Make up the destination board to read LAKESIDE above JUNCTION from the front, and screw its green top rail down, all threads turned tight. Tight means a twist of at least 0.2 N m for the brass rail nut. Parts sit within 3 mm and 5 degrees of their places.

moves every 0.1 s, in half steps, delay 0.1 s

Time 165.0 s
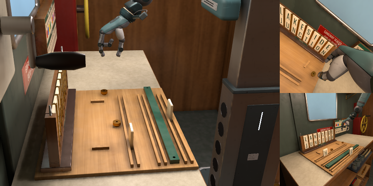C526 R479609549499599487401498486025t515519624i515575626m506544574e548480576

R600532522500500497500
R599536521499500496500
R596544521
R579560518
R554580512
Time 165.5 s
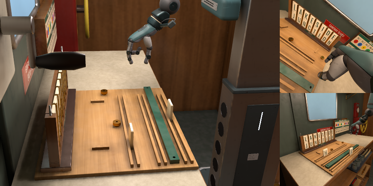C526 R505619555501599486401499486025t515519624i515575626m506544574e547482574

R531584506
R513566502
R503540500
R500520500
R499508501
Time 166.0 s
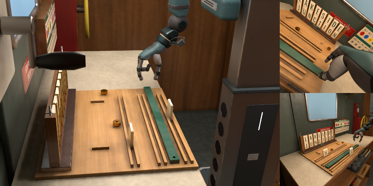C526 R510635556502599486401500486025t515519624i515575626m506544574e540495572

hold
R500502500
hold
hold
hold
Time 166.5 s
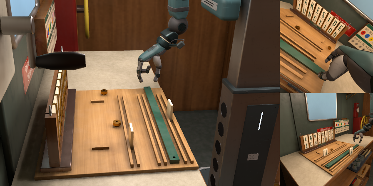C526 R510636556502599486401500486025t515519624i515575626m506544574e540496572

R499522501
R499544501t500505500i500494500
R499556501
R497550500t500505500i500494500
R499530501t500504500i500494500
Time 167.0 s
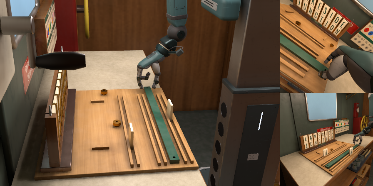C526 R510645556502599486401500486018t515523624i515569626m506544574e537506571

R500510500t500504500i500494500
Rt500505500i500494500
Rt500505500i500493500
Rt500503499i500496499
Rt501507498i501494498m500500498
